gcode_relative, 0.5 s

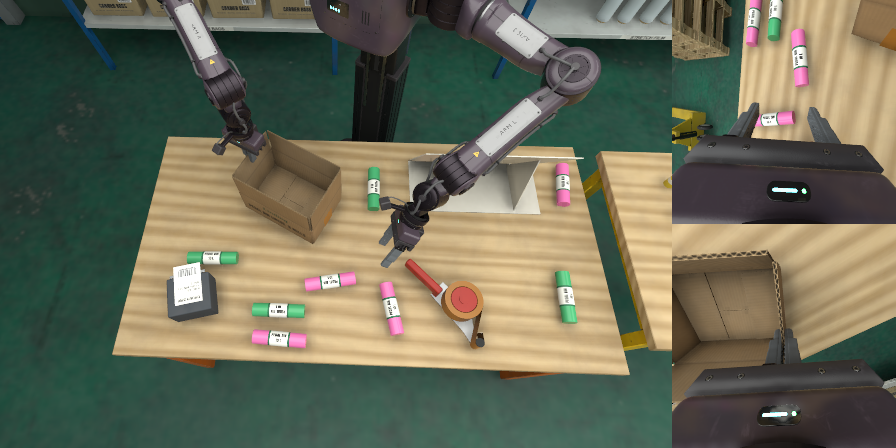R 464 -143 167, 0 0 -100, 3 -100 0, 3. L 533 343 186, 54 -19 -82, -79 -45 -42, 70. Base. Camera 898 418 1153, -35 -21 -91, -51 86 -1

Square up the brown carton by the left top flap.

T1 G91 G1 X-50.8 Y11.3 Z0.4 A0.1 B-0.2 C-25.9 S1.2
T2 G91 G1 X0.1 Y0.3 Z-0.2
